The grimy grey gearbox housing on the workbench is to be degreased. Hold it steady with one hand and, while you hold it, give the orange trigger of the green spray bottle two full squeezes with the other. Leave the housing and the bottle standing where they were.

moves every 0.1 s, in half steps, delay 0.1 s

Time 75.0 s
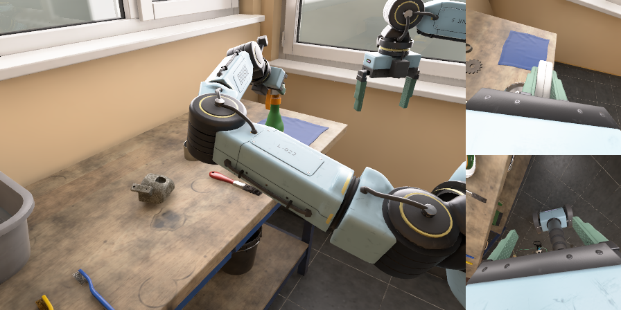C530 R591577442501600500599499516110e661535420 L541580492558558558571500429024e496562384

L566504545502544499500
L545514531502532499500
L523530517502516499500
L511544510e509518510
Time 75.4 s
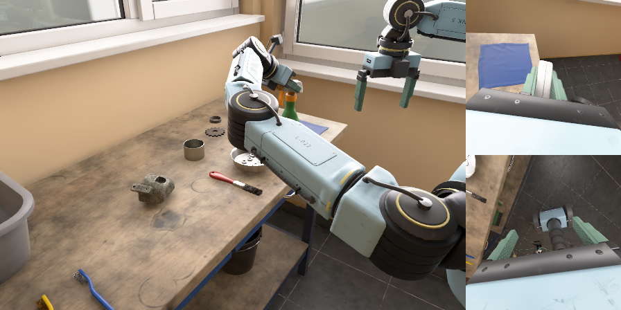C530 R591577442501600499599499516110e661535420 L550585498568557545555500416024e510566399

L503546505e498516501
L501540502
L500520500
L499504498
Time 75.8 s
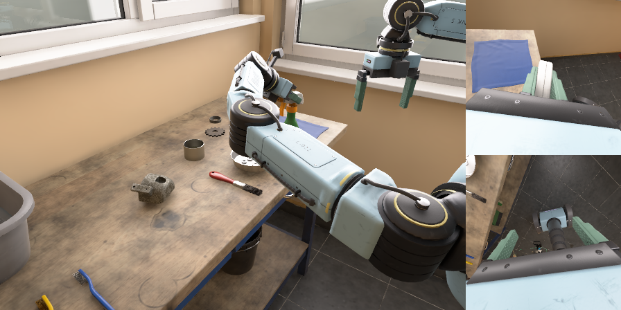C530 R591577442501600499599499516110e661536420 L551593499568557545555500417024e510570399

hold
hold
L500506500
L500514500
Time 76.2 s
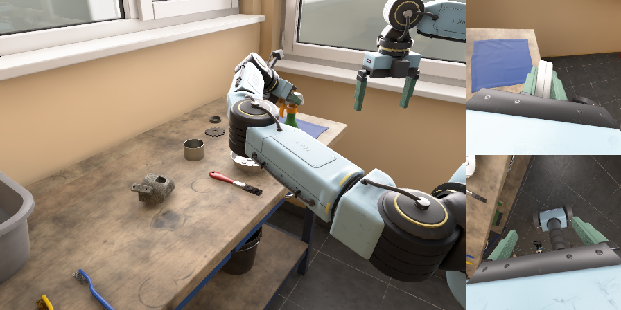C530 R591577442501600499599499516110e661535420 L551593499568558545555500417024e510570399

L500518500
L500514500
L499506498
hold
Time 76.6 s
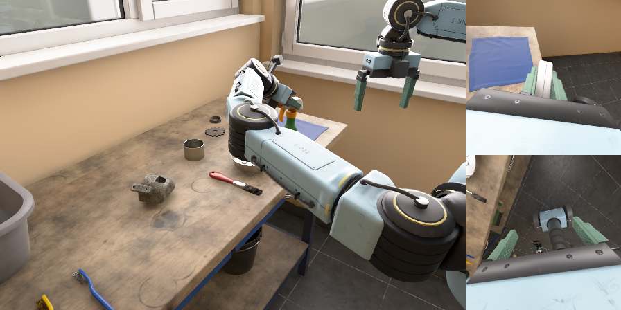C530 R591577442501600499599499516110e661536420 L551596499568557545555500417024e509572399

hold
hold
L500502500
L500504500500502500536
hold
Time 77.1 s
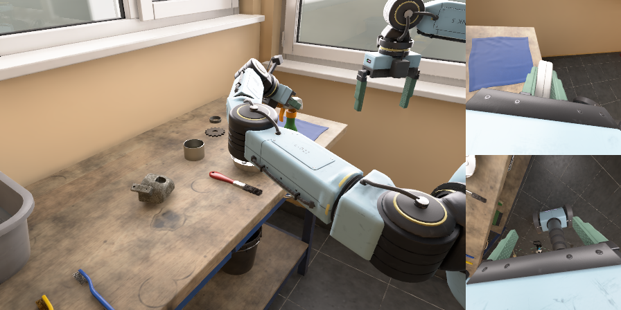C530 R591577442501600499599499516110e661535420 L551596499568557545555500416030e510572399

L500504500
hold
hold
hold
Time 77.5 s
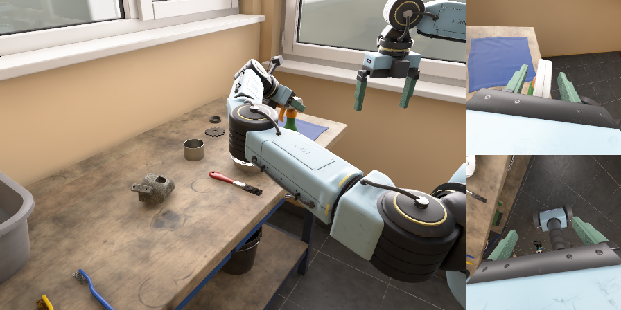C530 R591577442501600499599499516110e661536420 L551597499569557545555500416060e510572399

R499502502502500499500 L498498499
R489508513509498504500 L487488491
R477518525521494509495 L472474480
R465530540535490514500 L459466471
R454536553544488517491 L450464466500498500500
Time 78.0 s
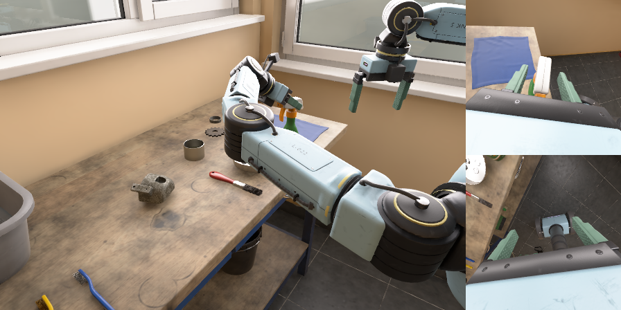C530 R586582449493598518598503521100e661536421 L544591495568557545555500417060e506571396

R447540559549486520500 L436474461493488506500e457476455
R444540562553486521497 L422488456488478509540e452470444
R444538562554486523500 L413502451486474510540e451478438
R443538560554486523496 L408516448487476507540e453492440
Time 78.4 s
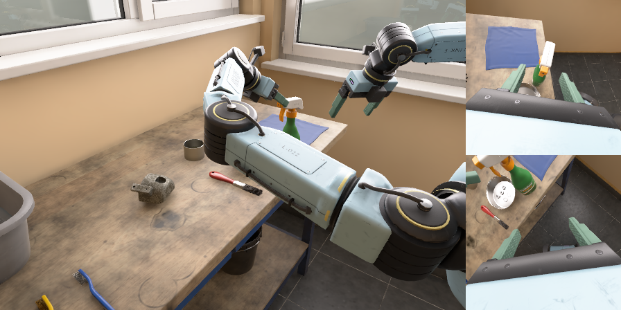C530 R574591462475582552594507533093e661538422 L527590485557565550568498426090e496566385

R442538561553486521500 L406526448487478507527e459496438
R443536558553486521496 L408532450488480509500
R445536558553484521500 L408534448490482509500
R446534555553484521496 L410536449489482507500
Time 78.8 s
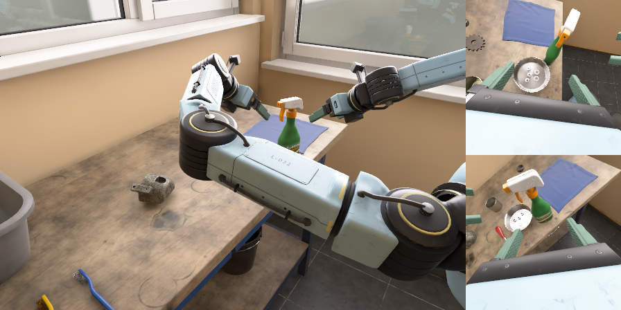C530 R564598473461556572590506544089e655543423 L509595475547571553577497436110e487567372

R446532554551486522500 L410538449491484506500
R451530548549488520500 L412538449491486506500
R462524535538490517500e470564512 L412538447491486506500e483508457
R473516522526492512500e455512485 L412538449491486504500e485506458
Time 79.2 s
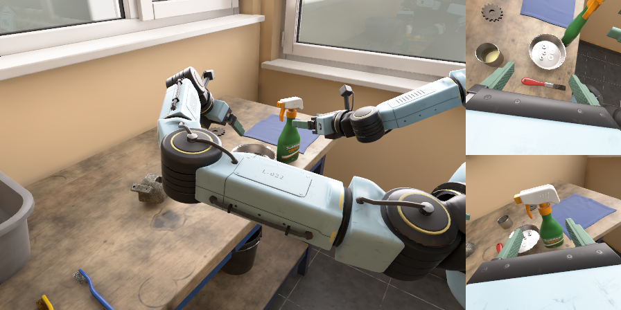C530 R553604483448525582584501554085e648558427 L490604464537576553584497446110e483570361

R487504512516496506500e459484478 L410536447493486504500
Re482488488 L410536447491486506500
L410536447491484506500
L413538451491484506500
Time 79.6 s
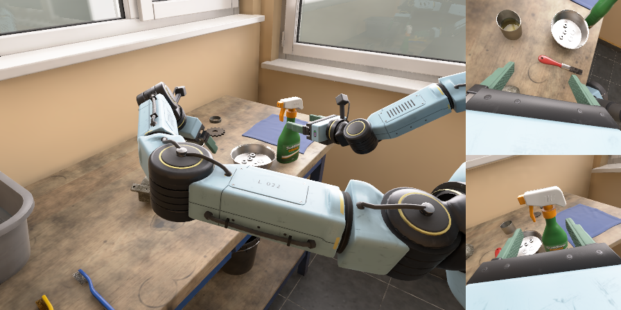C530 R552605484446517582583499555085e643556424 L470611453528581552589497455110e480572354

L410538447491484506500
L410538447491486506500
R501500502 L416534450493486506500
L422532454493486506500
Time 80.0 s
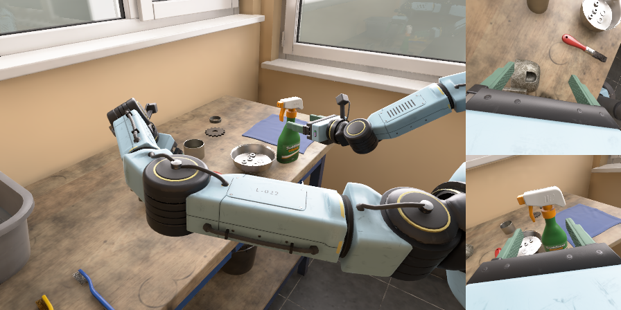C530 R552605484446517582583500555085e643556424 L451619442519585550594499466110e479575350

L438526462493490506500
L458518476495494503500
L480508489
hold
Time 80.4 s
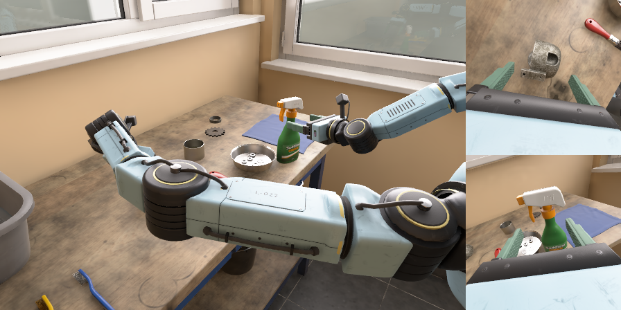C530 R552605485446517582583500555085e643556424 L442623437515587548596500470110e479576350

hold
R493504512500500500497 L504510509500498500500
R484506525499500502495 L508524516
R477508537 L510538524
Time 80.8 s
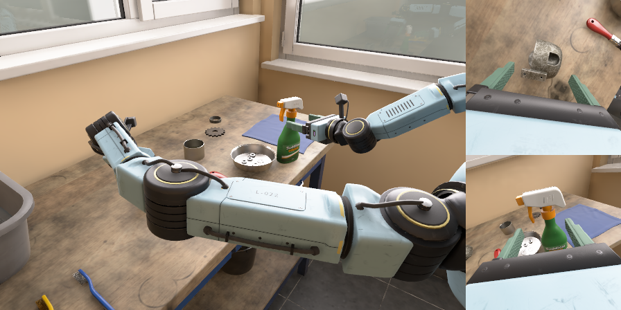C530 R550605487446517582583500555080e642558424 L443626438515587548596500471110e479576351

R472506543 L511546526501498502500
R470504545e477550500 L511548528e507506525
R470502543e481556499 L509548527
R477502539e481550497 L504538524
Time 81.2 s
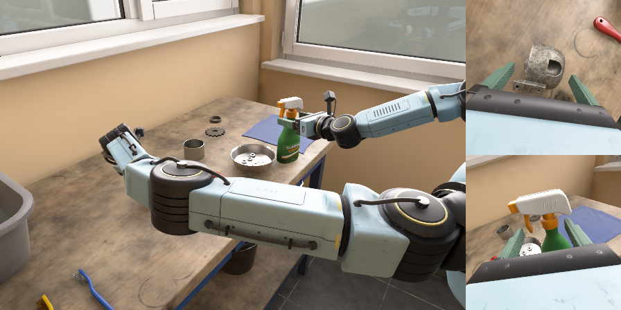C530 R544607497446518582584501555080e637568424 L445636444513587548596501472110e480578357

R482498527e480536495 L504528515
R491498513e486516495 L502514508
Re496504499
hold
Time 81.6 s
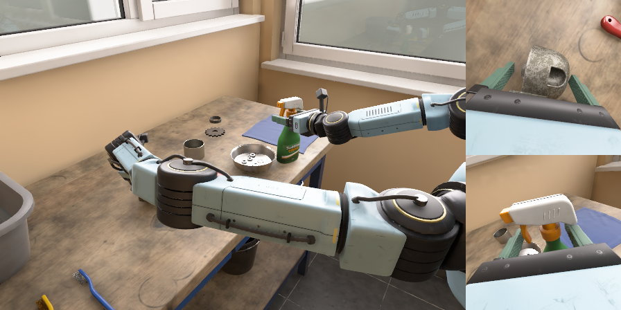C530 R542606500446517582583501555080e634572423 L445640446514587548596501472110e481579360

R500500500500500500480 L500500500500500500460
L500500500500500500460
L500500500500500500460
L500500500500500500460
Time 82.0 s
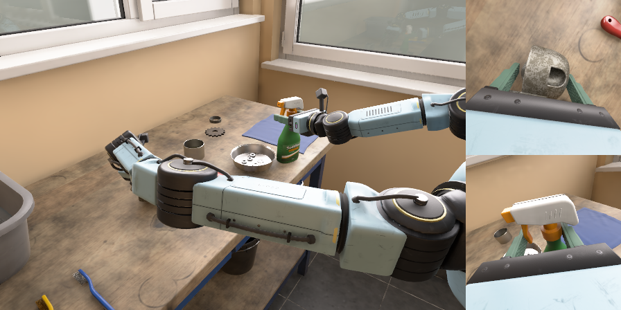C530 R542606500446517582583500555062e634573423 L446640446514587548596501472072e481579360

L498500501500500500460
L498500501500500500490
L498500501500500500490
L500500500500500500490
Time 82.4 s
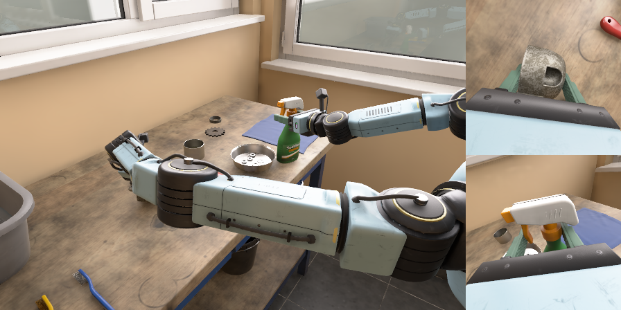C530 R542606500446517582583500555062e634573423 L445640446514587548596500472072e481580360

hold
hold
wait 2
R505502503
R508502506500500500490
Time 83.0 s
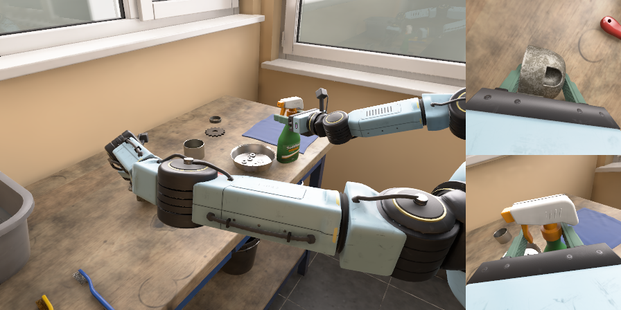C530 R542606500446517582583500555062e634572423 L445640446514587548596500472072e481579360

R506502507500500500490
R501502504498500501490
R501502502500500500490
R500502500501500502490
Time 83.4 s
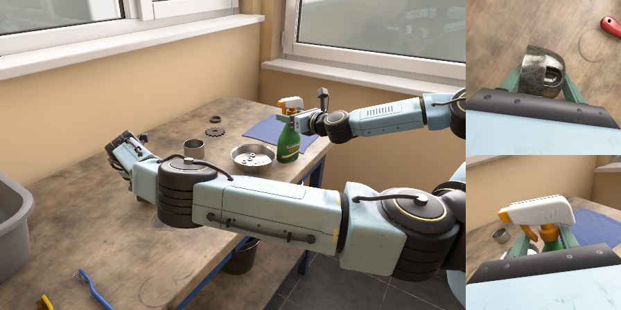C530 R542607501446517582583500555053e635573423 L445640446514587548596500472072e481579360

R500502500499500502490
R500502500498500501490
hold
hold
R497502497
